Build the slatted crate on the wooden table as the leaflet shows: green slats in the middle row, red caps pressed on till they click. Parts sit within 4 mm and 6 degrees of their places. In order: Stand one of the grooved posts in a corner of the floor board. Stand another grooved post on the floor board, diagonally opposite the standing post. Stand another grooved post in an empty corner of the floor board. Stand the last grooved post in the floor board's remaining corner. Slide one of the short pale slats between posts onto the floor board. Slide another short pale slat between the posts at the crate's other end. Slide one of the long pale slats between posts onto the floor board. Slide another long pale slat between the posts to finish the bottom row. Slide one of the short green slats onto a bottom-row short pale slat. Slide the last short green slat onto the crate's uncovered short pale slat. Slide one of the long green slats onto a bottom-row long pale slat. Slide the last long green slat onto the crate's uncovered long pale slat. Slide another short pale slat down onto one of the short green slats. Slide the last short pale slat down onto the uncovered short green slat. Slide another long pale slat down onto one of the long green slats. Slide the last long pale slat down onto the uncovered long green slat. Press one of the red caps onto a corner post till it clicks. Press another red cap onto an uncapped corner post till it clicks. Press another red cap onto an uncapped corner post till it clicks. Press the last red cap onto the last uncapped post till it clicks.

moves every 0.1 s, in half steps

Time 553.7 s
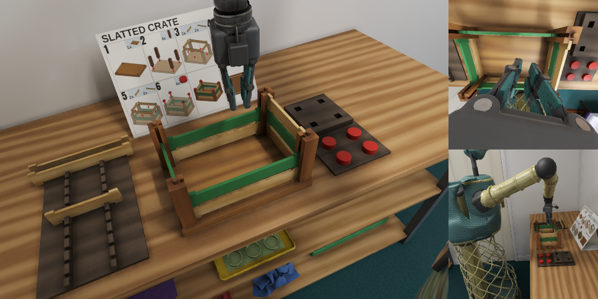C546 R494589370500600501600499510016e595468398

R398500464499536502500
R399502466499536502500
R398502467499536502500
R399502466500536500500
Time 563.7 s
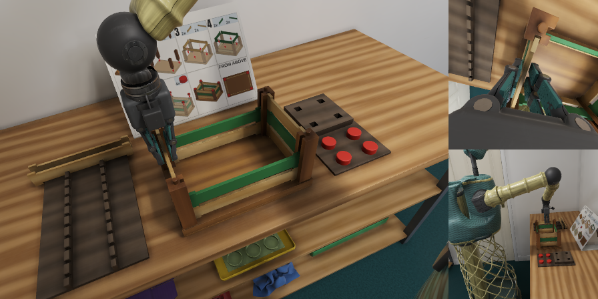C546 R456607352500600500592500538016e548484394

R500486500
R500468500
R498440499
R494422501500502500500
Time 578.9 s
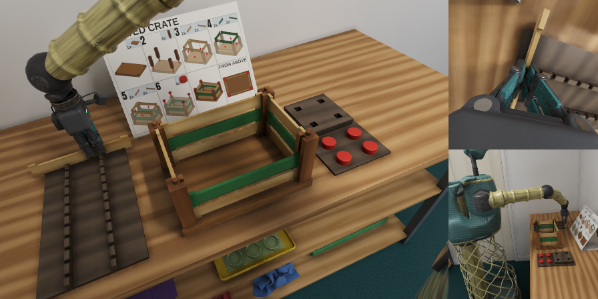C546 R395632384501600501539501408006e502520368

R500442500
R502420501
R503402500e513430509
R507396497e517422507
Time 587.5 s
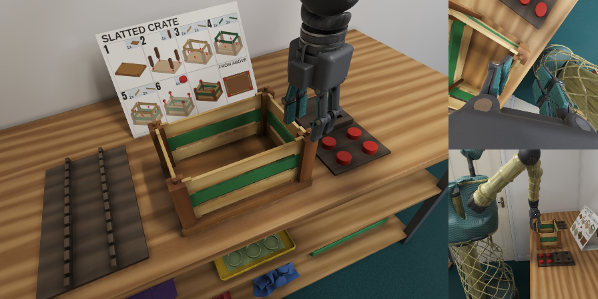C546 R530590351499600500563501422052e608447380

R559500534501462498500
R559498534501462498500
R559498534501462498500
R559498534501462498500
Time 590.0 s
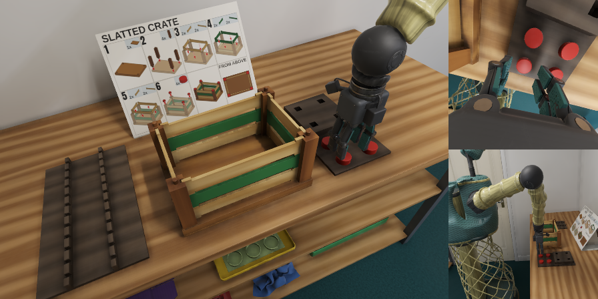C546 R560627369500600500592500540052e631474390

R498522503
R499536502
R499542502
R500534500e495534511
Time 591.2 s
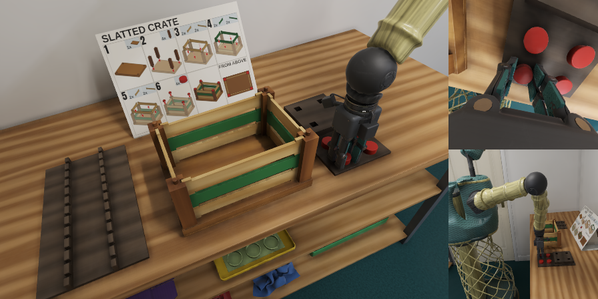C546 R560637370500600500592500540033e627482394

hold
hold
R498500499
hold
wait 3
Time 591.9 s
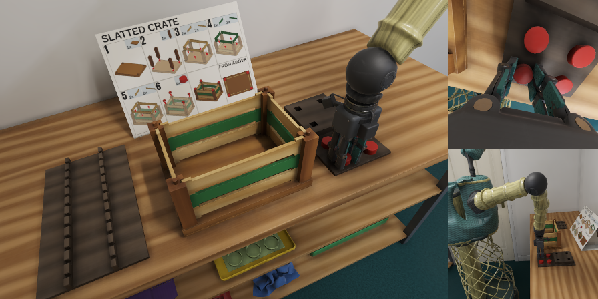C546 R560637369500600500592500540033e627482394

R500486500
R500468500
R498440499
R500416497e529432469
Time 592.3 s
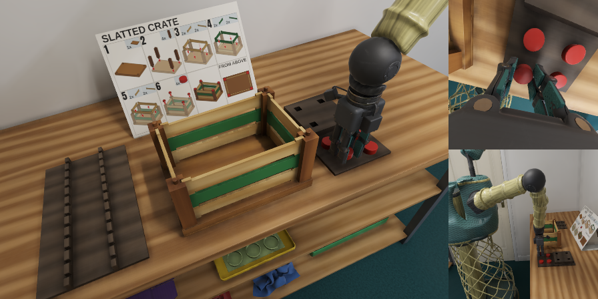C546 R560630370499600500592501540033e629476392

R500400497e539424459
R500392497e539420452
R495390497e539420449
R486394492e529428452
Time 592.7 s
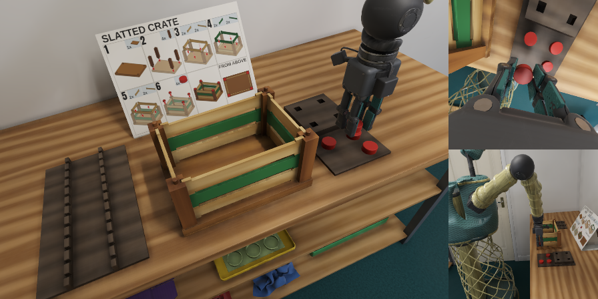C546 R560607369499600501592501540033e639459381

R464408482
R439430469
R416464460
R406494456
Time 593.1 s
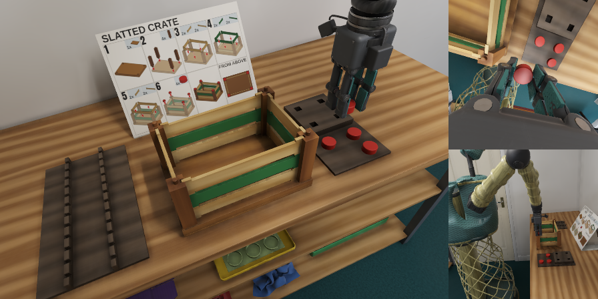C546 R547591363500600501592500540033e630448377

R414508459
R429508465
R452504474
R470502484
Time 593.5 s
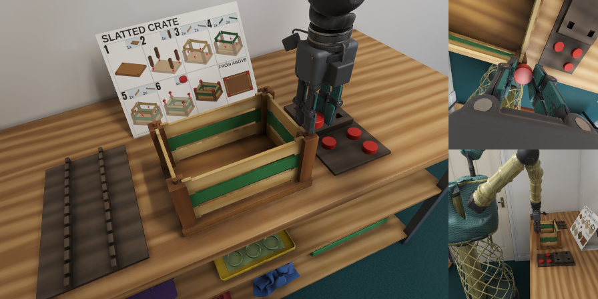C546 R532593356500600501592499540033e610446380

R484502491
hold
hold
hold
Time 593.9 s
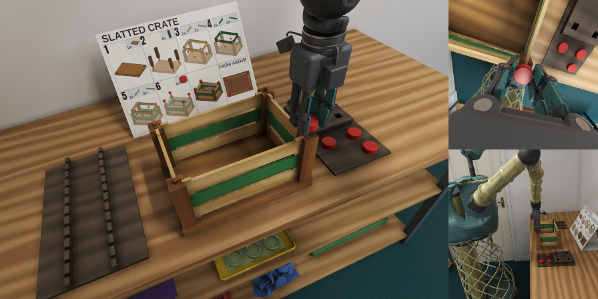C546 R530593355500600500592500540033e608447380

R500500500
R500500500
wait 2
R500510500
R502522501
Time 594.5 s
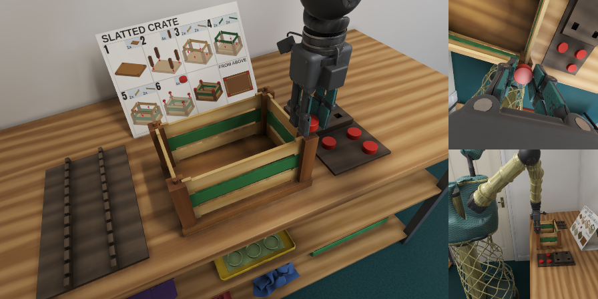C546 R530594355500600500592500540033e607447381

R502530501
R500532500
R500530500
R500524500
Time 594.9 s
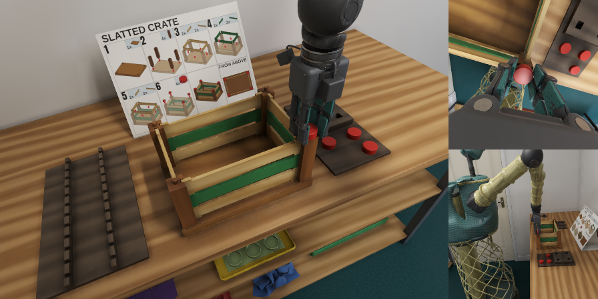C546 R531599355500600500592500540033e604450383

R500526500
R499526502500500500500
hold
hold
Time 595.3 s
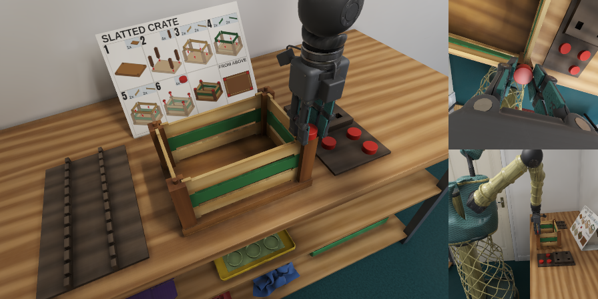C546 R531599355500600501592500540033e604450383

R500518500
R500508503
R500502503
R500494500
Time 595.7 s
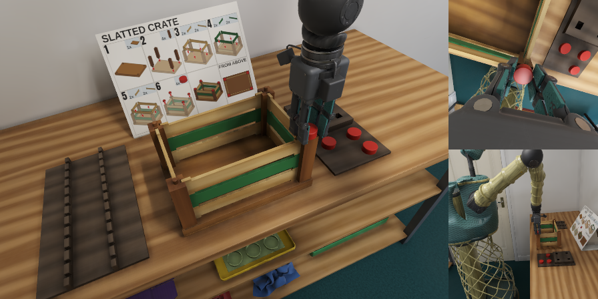C546 R531599355500600500592500540033e605450383

hold
R498496499
hold
hold
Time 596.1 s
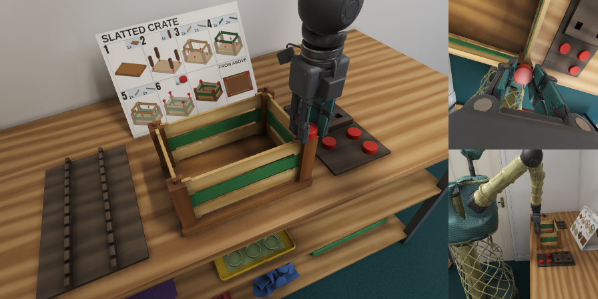C546 R531599355500600501592500540033e604450382

R500502500
R498504499
R498504499
hold
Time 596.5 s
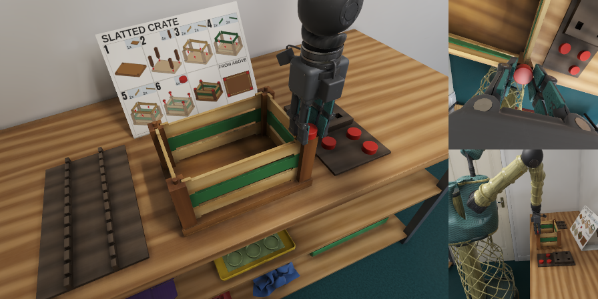C546 R530599355500600501592500540033e604450383

hold
R500500500500500500519
hold
hold
hold
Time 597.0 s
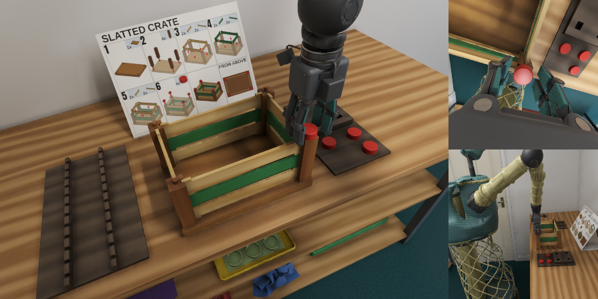C546 R531599355500600501592500540052e604450383

hold
hold
R501490498
R502476501
R509458511
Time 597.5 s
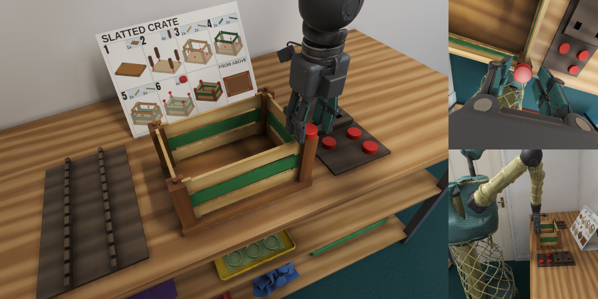C546 R531597355500600501592500540052e606449382

R523448526
R543464550
R559486569
R565500578
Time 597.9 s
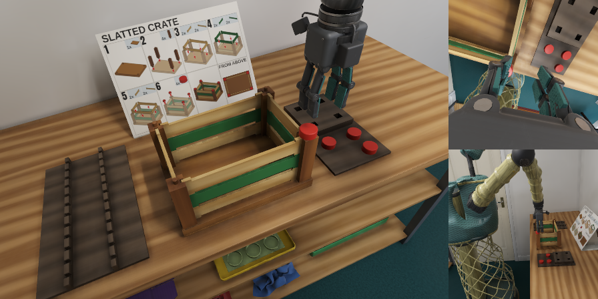C546 R539589366499600500592500540052e625447378

R563506577
R556524569
R547548558501502498500
R529576538
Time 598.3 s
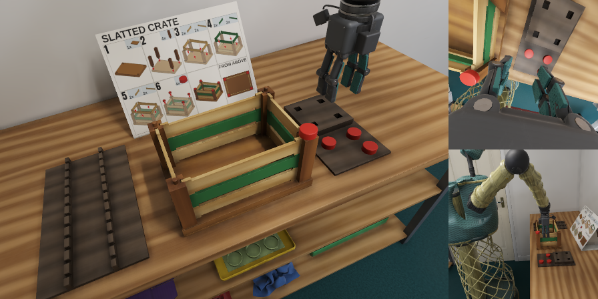C546 R552594381499600500592501539052e641455379

R513596516
R504600505
R499596502
R500582500
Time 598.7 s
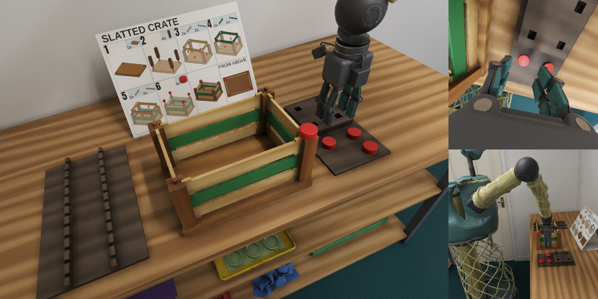C546 R554616384500600500592500539052e631466387

R500568500
R500546500
R500526497
R500510497
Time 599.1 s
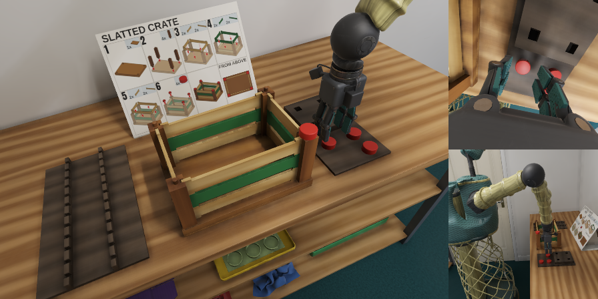C546 R554627384500600500592500539052e626472391

hold
R500500500500502500500
hold
hold
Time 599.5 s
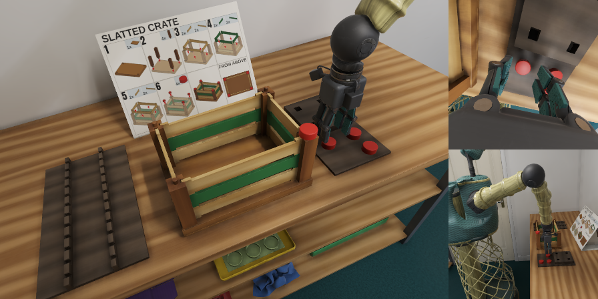C546 R554627384500600500592500538052e626473391

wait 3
R498500499
hold
R498498499
R498498499
hold
